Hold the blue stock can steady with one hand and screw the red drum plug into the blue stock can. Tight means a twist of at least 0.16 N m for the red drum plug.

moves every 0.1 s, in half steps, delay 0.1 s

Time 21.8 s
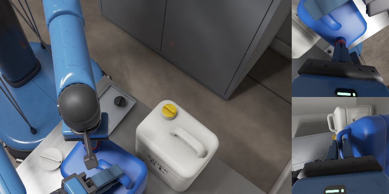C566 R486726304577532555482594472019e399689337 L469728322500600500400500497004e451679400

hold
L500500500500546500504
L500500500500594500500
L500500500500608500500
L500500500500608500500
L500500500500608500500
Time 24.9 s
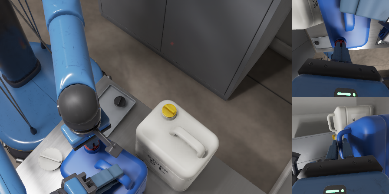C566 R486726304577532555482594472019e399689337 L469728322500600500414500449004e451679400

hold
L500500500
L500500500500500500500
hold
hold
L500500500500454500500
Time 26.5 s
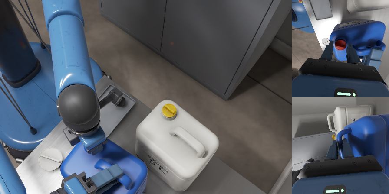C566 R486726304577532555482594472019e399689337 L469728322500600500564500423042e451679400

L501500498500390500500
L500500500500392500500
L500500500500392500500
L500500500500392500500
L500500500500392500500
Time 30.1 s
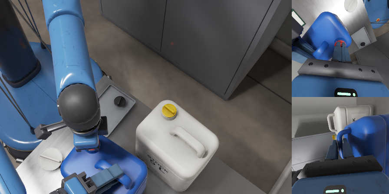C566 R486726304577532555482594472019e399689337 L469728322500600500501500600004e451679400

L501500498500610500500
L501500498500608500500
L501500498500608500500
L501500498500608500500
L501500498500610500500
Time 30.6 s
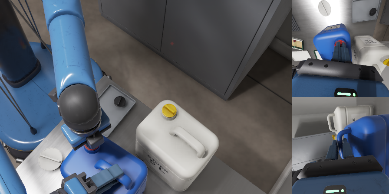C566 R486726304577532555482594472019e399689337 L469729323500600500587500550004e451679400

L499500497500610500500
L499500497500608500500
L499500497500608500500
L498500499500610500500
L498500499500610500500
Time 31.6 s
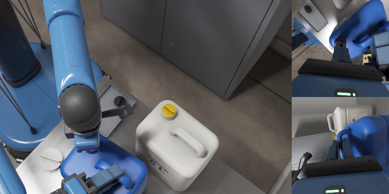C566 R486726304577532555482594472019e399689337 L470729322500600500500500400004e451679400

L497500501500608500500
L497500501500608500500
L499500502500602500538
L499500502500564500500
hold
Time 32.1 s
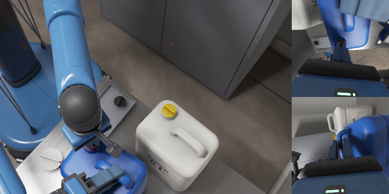C566 R486726304577532555482594472019e399689337 L469729322500600500414500448004e451679400

hold
L499500502501500498500
L500500500
hold
hold
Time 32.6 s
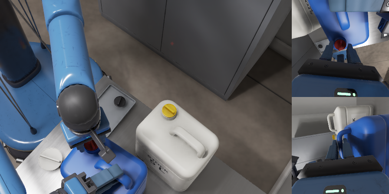C566 R486726304577532555482594472019e399689337 L469729322500600500410500457042e451679400

hold
hold
L500500500499454502500
L500500500499406502500
L500500500500392500500
L500500500500392500500
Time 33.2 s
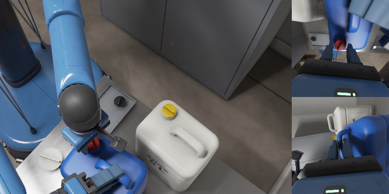C566 R486726304577532555482594472019e399689337 L469729322500600500438500421042e451679400

L500500500500392500500
L503500499500392500500
L501500498500392500500
L500500500500392500500
L500500500500392500500
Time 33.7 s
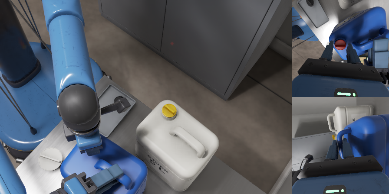C566 R486726304577532555482594472019e399689337 L469729322500600500537500407042e451679400

L500500500500392500500
L500500500500392500500
L500500500499390502500
L503500499499392502500
L503502499502392501500
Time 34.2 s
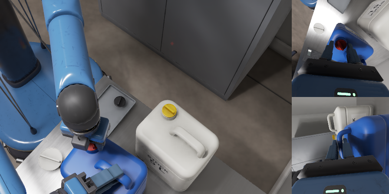C566 R486726304577532555482594472019e399689337 L469729322500600500599500486042e451680400

L500500500500392500500
L500500500500392500500
L500500500500392500500
L501500498500392500500
L500500500500392500500
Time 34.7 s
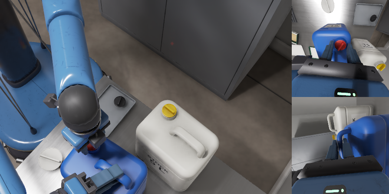C566 R486726304577532555482594472019e399689337 L469729322500600500562500578042e451679400

L500500500500390500500
L500500500500392500500
L500500500500392500500
L500500500498390499500
L500500500498392499500
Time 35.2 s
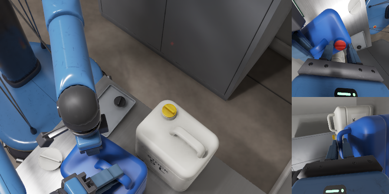C566 R486726304577532555482594472019e399689337 L469729322500600500463500593042e451679399

L500500500500392500500
L503500499499392502482
L503500499500392500500
L500500500500398500500
L498500499500438500500
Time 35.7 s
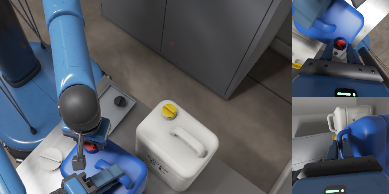C566 R486726304577532555482594472019e399689337 L469729322500600500401500515042e451679400

L500500500500480500500
hold
L500500500500500500476
hold
hold
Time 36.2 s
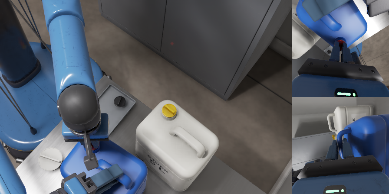C566 R486726304577532555482594472019e399689337 L469729322500600500400500497005e451679400

hold
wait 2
L499502502500546500504
L499502502500592500500
L499502502502606501500
L500502500502606501500
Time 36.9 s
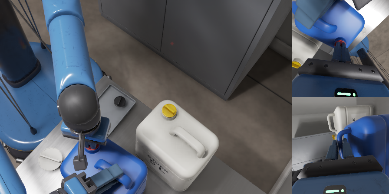C566 R486726304577532555482594472019e399689337 L469729322500600500405500531004e451679400

L500502500500606500500
L502502501500606500500
L502502501500606500500
L502502501500606500500
L501502498500606500500
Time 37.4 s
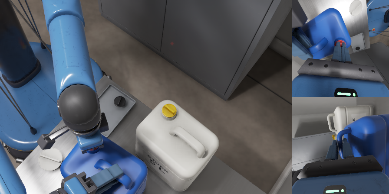C566 R486726304577532555482594472019e399689337 L469729322500600500476500597004e451679400

L501502498500606500500
L501502498500604500500
L501502498500606500500
L501502498500606500500
L501502498500606500500
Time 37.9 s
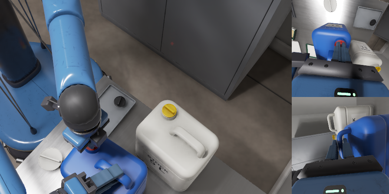C566 R486726304577532555482594472019e399689337 L469729323500600500570500571004e451679400

L499502497500606500500
L499502497500606500500
L499502497500606500500
L499502497500606500500
L499502497499604502500
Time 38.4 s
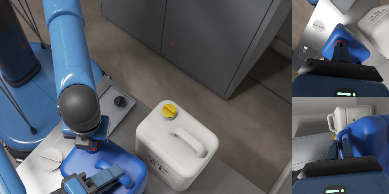C566 R486726304577532555482594472019e399689337 L469729323500600500597500478004e451679400

L499502497500602500500
L498502499500588500500
L498500499500570500500
L497500498500554500500
L497500498500542500500
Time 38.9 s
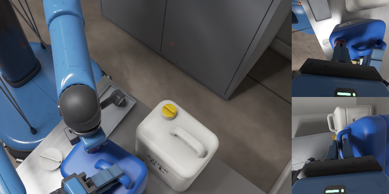C566 R486726304577532555482594472019e399689337 L470729323500600500546500411004e451679400

L498500499500524500500
L498500499500510500504
hold
hold
hold
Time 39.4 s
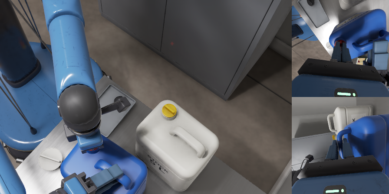C566 R486726304577532555481594472019e399689337 L470729322501600500529500404007e451679400

hold
R501500498499498502510 L498500499499502502513
R503498499499498502508 L499500502499502502523
R502496501 L502500501
hold
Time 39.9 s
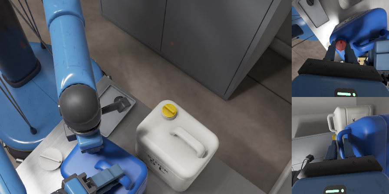C566 R487726304577532555481594472029e399688337 L469729323500600499528500404030e451680400

hold
R497498498 L499496502
R488494492 L499484502
R480490487 L499470502497500498500
R472486481 L500462507488500497500
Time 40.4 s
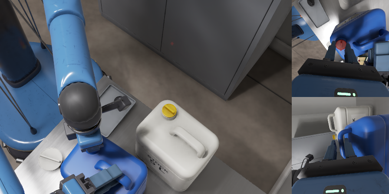C566 R485725303577532555481594471027e398689336 L470727323500600499528499404030e451680400

R464480475 L501458520481500497500
R454476471 L503458528479500495500
R451474469 L502462530479500495500
R455476470 L502472526481500497500
R464482475 L500480517488500497500
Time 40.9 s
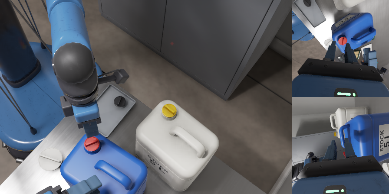C566 R474719295577532555481594471027e393689333 L470716329505598480528480406030e450692409

R480490487 L501490510494500498500
hold
hold
hold
hold
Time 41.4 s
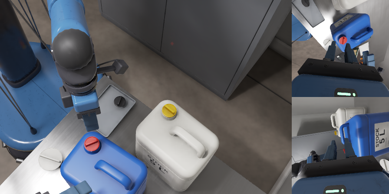C566 R470718292577532555481594471027e391688331 L470714330506597476527475407030e449695413

hold
hold
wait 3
R499498502
hold
hold
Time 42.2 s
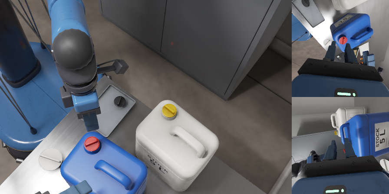C566 R470717292577532555481594471027e391688331 L470714330506597476527476407030e449695412

hold
hold
hold
hold
hold
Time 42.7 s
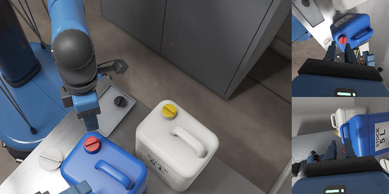C566 R470717292577532555481594471027e391688332 L470714330506597476527476407030e449695412

hold
hold
hold
hold
hold
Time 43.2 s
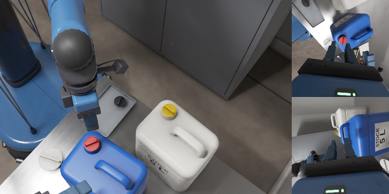C566 R470717292577532555481594471027e391688332 L470714330506597476527476407030e449695412

done
